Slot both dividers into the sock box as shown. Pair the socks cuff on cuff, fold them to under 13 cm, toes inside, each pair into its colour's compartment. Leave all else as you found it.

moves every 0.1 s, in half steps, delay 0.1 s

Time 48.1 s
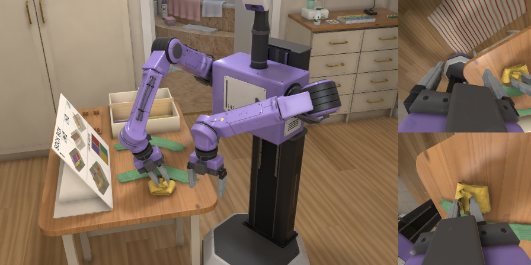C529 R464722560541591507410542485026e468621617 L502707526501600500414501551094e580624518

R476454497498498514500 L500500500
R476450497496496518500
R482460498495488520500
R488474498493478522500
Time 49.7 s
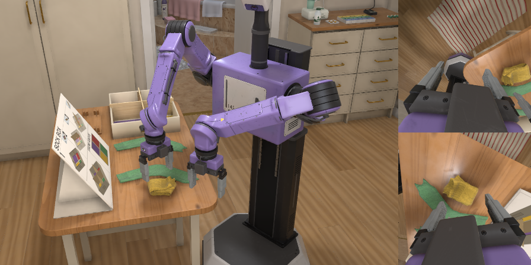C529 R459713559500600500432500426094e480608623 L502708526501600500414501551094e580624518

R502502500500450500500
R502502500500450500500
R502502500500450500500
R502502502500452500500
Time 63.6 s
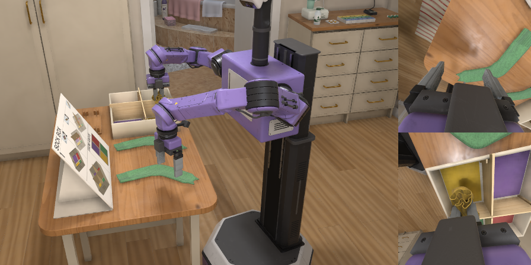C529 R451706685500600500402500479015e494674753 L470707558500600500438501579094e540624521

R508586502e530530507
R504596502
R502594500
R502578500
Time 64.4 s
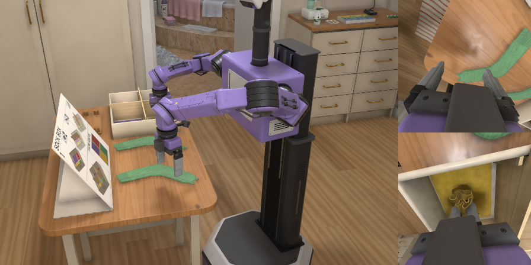C529 R452728685500600500402500479032e500683753 L470707558500600500438501579094e540624521

R496510498500500500532
R494504498
R494500498500500500532
R494500498
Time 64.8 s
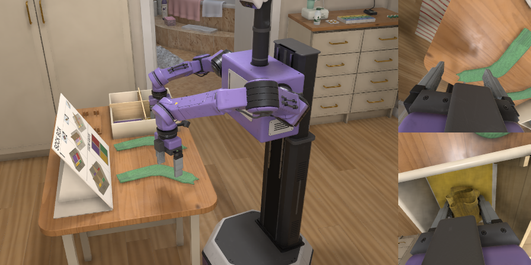C529 R451729685500600500402500479093e500683753 L470707558500600500438501579094e540624521

R494500498e494488502
Re494488502
hold
hold
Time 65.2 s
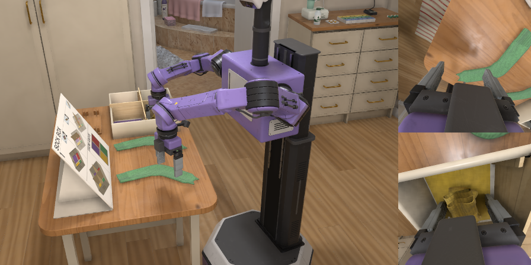C529 R451729685500600500402500479094e499681753 L470707558500600500438501579094e540624521

hold
hold
R500480500
R500456500 L500500502500500500463
R500424500 L502502518500498500500
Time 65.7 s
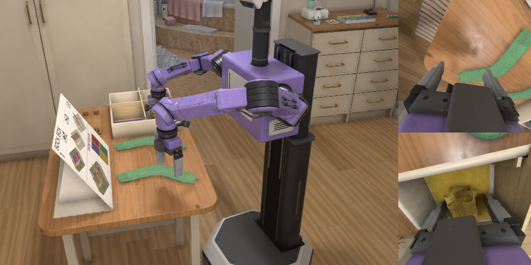C529 R451727685500600500402500479094e499680753 L470707558500600500438501579082e540624522

R500400500 L505504538500494500500
R500384500 L506506570500490502500
R498378496 L508508596502486502500e465480541
R481390476500498500500 L511510618502484502500e457478551
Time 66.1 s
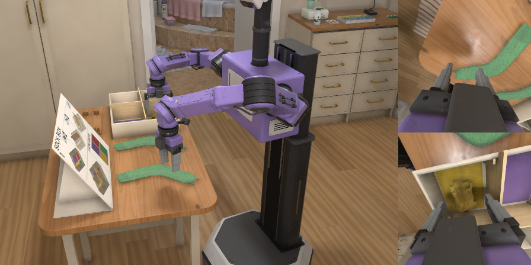C529 R450712685500600500402500479094e496675754 L471708564500600500436500577057e538622524

R463414451500496500500 L513510628502482502500e452478561
R440448424502492498500e417340452 L513512634502480502500e450476571
R426480404502490498500e410334424 L513512636504480502500e448478579
R413500390500488498500e405350396 L514512638504480502500e450480585
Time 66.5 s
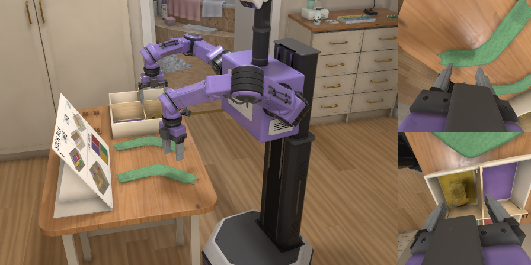C529 R445700678501600501403501477094e487657751 L472710584499600500428499570057e531618533

R409510384498488498460 L514512638504480502500e452484591
R407514382498488498460 L514512638502480502500e454486597
R407516380498488500461 L512512638502480502500e459490601
R407520380498488500500 L511510632502482504500e465494601
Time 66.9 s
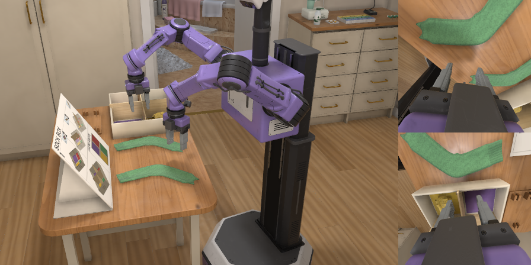C529 R429701658503600502405504470048e469633728 L475712609498600501420498560057e521615551

R411528382498488500500 L511510624504482504500e472498595
R417544392498488500500 L511508602504486502500e480500579
R430558406498490500500 L508506578502488502500e486502560
R444562427498492500500 L503504548e491502536
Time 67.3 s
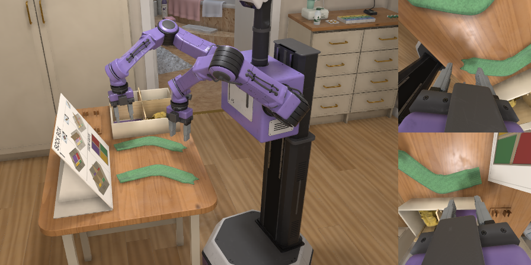C529 R417705642504600502407505465046e461632712 L476713625497600502416496554057e518615563

R459556449 L503502524e494502518
R475538471 Le498500506
hold
hold
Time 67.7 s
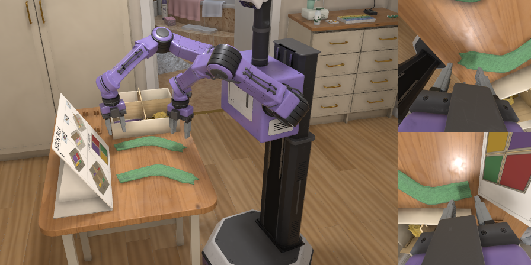C529 R411713634505600502408505462046e456637699 L476714629496600502415496552057e516615567

hold
hold
hold
R498520500500498500500 L500520500
R498540498 L500540502
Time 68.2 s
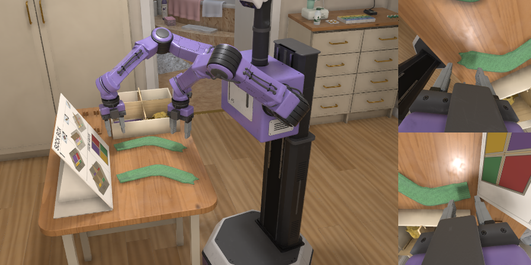C529 R411714634504600501408504462046e455637699 L476714629496600502415496552057e516615568

R498564498 L498564502
R498574498 L498574502500498500500
R500572500 L498570502e476532517
R500560500 L500560500e480530513
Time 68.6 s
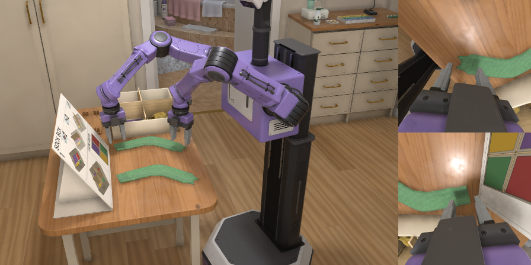C529 R410725633504600502408505461046e454641697 L476725629496600502414496551057e513619571

R500544500 L500544500
R500532500500500500492 L500532500502500500490
R504518502 L496518502
R508510504500500500492 L492510504500500500487
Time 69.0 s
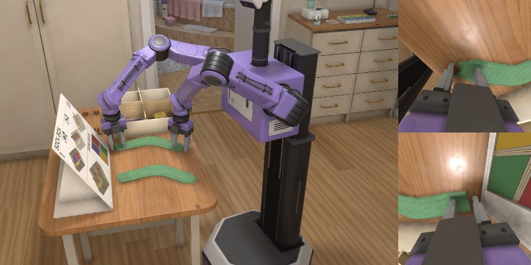C529 R410731634504600502408505461038e453644696 L476731630497600502414496551047e511623572

R510504504 L488504506
R512502504500500500490 L488502508500500500490
R510502506500500500490 L486502508
R510504506500500500493 L486502508500500500490
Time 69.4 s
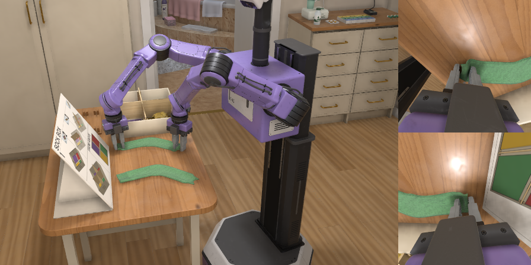C529 R412731634504600502408504461020e453643697 L474731631496600502414496551025e510624573

R510504506 L486502508
R512504506500500500494 L486504508500500500492
R512504506500500500494 L484504508500500500492
R512504508 L486504508500500498495
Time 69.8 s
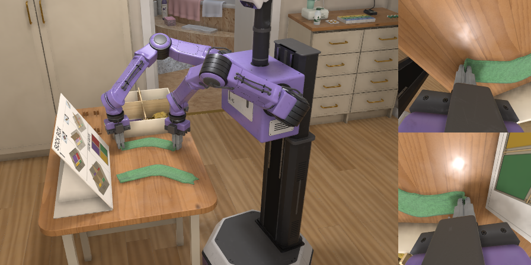C529 R414731635504600501408504461005e454643698 L472731632496600502414495551005e510624574

R510504506
L494504504
hold
hold
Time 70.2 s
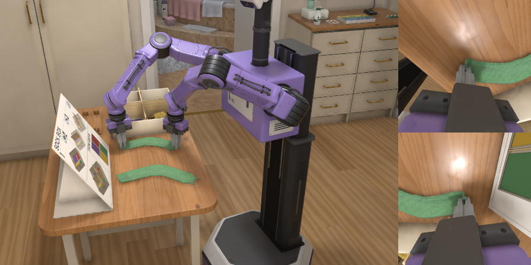C529 R415731635504600501408504461005e454642700 L471731633497600502414496551003e509626575

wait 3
R502486496e502496504 L500486496
R504466492e504488504 L502466490
R506438484500500502500e508474506 L506438484498500498500
R509416480498500504495e512460504 L509416478
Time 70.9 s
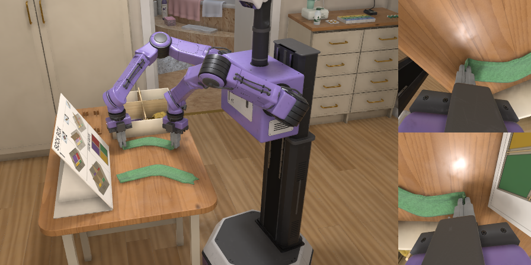C529 R415727634504600501408504461004e455641700 L471727631497600502414496551003e510623573

R513404474e514456502 L511404474498500496500
R513402470498498504500e514456496 L513404468498500496500
R519410456498498504500e512460484 L517410456498500494500
R524422439 L524422439
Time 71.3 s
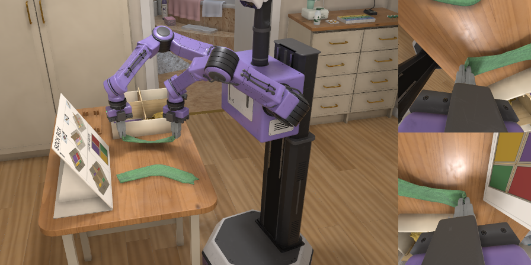C529 R417712630501600500408501461003e457634700 L473712627498600501414498551003e516616566

R536446415500500504500 L534444413498500496500e548466423
R545468395 L543468393e556472409
R549488383 L547490381e558482403
R549500385500500500500 L545502381e558490407
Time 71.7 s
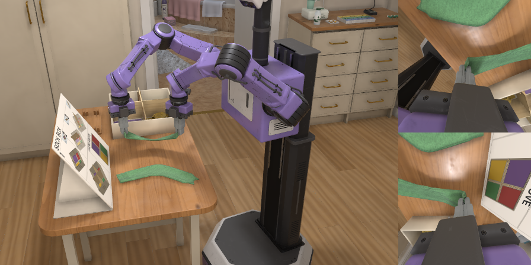C529 R423705618500600500408500461003e457630693 L478705614500600501414499551003e522611557

R542506403 L537506401e550496423
R532506427 L530508425e541498443
R519506456 L519506454e525500467
R509502478 Le514500484
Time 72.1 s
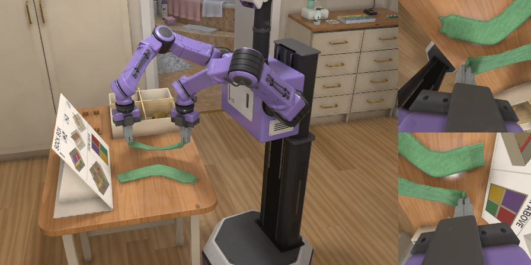C529 R429706602500600501408500461003e458630678 L484706598500600501414500551003e532610542

hold
L502500498
hold
hold
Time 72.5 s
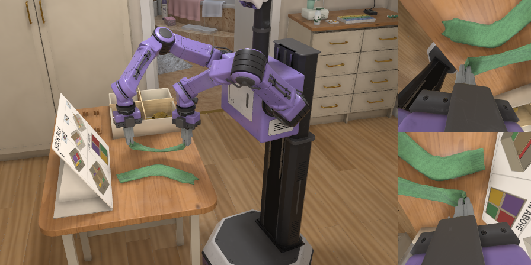C529 R430706601500600500408500461003e458630677 L484706597500600500414500551003e532610542

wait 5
R499504480 L499506480
R497510458 L497512458
R496522436 L496522436e515516460
R496534422 L494532422e515524454
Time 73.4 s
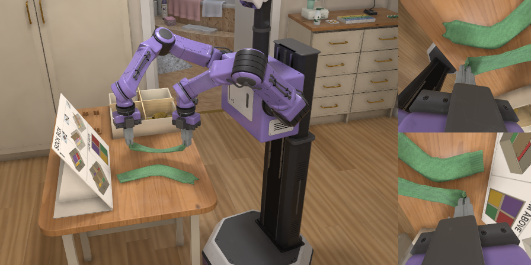C529 R429706599500600500408500461003e458631674 L484706595500600500414500551003e533610540

R496546422 L496546422e511530454
R496556428 L496556428e505532460
R497564442 L497564442e495532470
R497566454 L497566454e489532478
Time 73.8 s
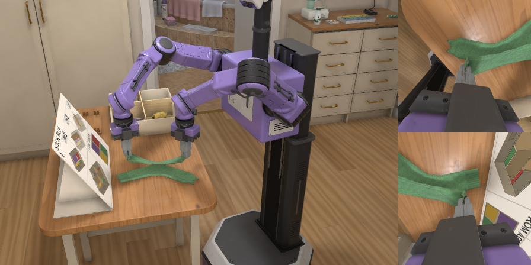C529 R429714585500600501408501461003e460640659 L483714582500600501414500551003e535616532

R497562468 L497560468e486528486
R497554480 L499552478e484524492
R500546488 L500546488e484520496
R498540492498500500515 L502540492498500500515e484518498
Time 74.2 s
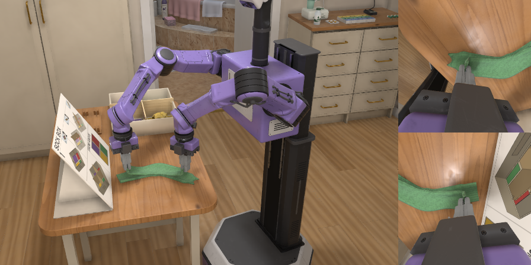C529 R428722580500600500408500461003e461645655 L483722577500600500414500551003e533619530

R492528492 L508528492e494512496
R486516490500500500527 L516514490500500500527e506504492
R478506489 L522506487
R478498489 L524498487
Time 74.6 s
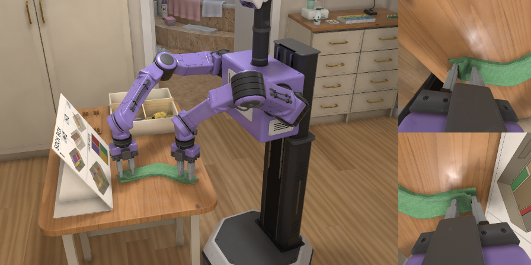C529 R427728579500600500408500461036e462650651 L484728575500600500414500551036e532621529

R480482491 L520482487
R482466492 L516464490
R486452494 L514452492
R488450496 L512450494e536480491
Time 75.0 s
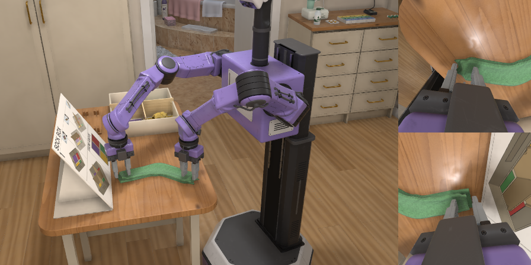C529 R424725577500600500408500461036e463651649 L487725573500600500414500552036e537619527

R492462498 L508464496e526488491
L504480498e514496496
Le504498498
hold
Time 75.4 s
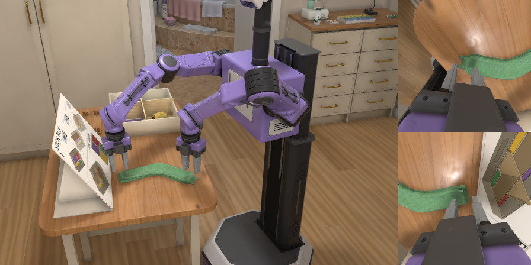C529 R422719577500600500408500461036e464649648 L488719572500600500414500551036e540617526

hold
hold
R504514502502500496514 L500514504502500504526
R508530504504500492500 L500530508504500508500
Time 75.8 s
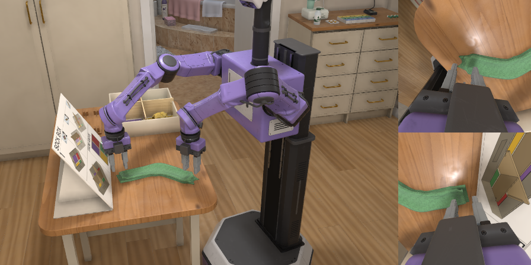C529 R422719577500600500408500461036e464650648 L488719573500600500414500551037e540617526

R508546504 L500546508504500508500
R506552502 L500552504e478522499
R504548500 L500548502e478522499
R502538500 L500538502e480520501
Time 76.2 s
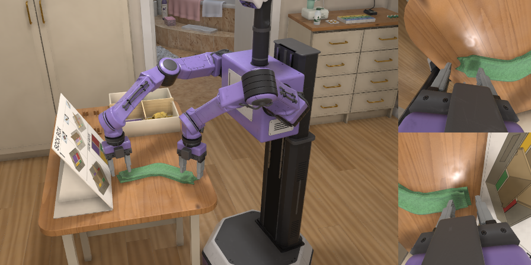C529 R423726577504600502408504461050e464654646 L488726573497600502414496551062e537620526

R500528500 L500528500
R500522500500500500492 L500522500500500500489
R504514502 L496514502
R508508504500500500491 L490508506500500500487
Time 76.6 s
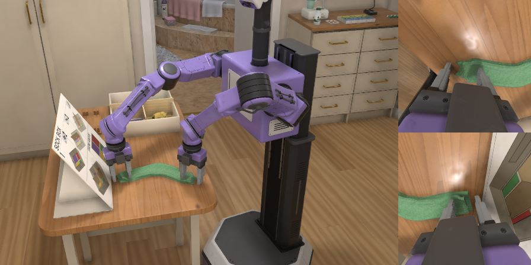C529 R423730577504600502408504461042e465657646 L488730574496600502414496551051e535622526

R510506506 L486504508
R510506506500500500491 L484506508500500500489
R512506506 L482506510
R512506506500500500490 L484506510500500498490
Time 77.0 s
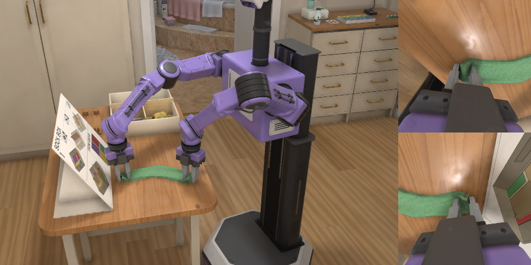C529 R425730578504600502408504461024e464655647 L487730575496600502414495551027e534622527

R514506506 L484506510500500498490
R512506506500500500493 L484506508500500498492
R512506506500500498493 L482506508500500500492
R512508506 L486506508500500500495
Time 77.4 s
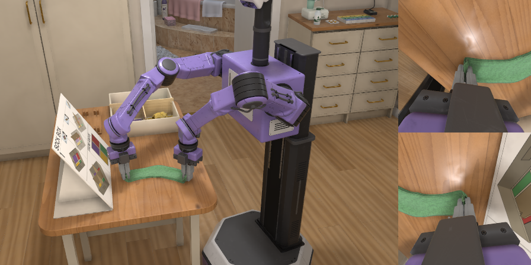C529 R427730579503600502408504461005e462652650 L484730576496600502414495551008e531622529

R510508506 L488506506
Re494502508
Le494508498
hold
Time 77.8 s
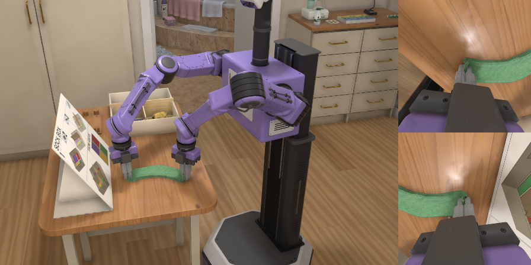C529 R429730580504600501408504461005e461652651 L482730577496600502414495551005e530622530

hold
hold
L496490502502494502500
L490470504504488506500
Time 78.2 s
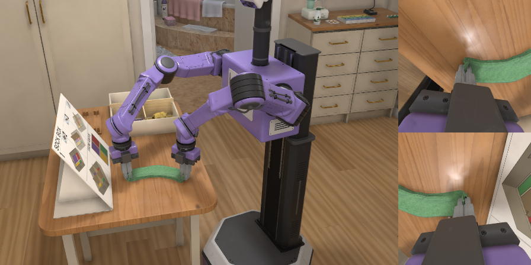C529 R429730580504600501408504461005e461652651 L482730577496600502414495551005e530623529

L480450511506480512500
L470436517508476514500e528468503
L459434525508474516500e520470511
L447442531508472518500e507474520
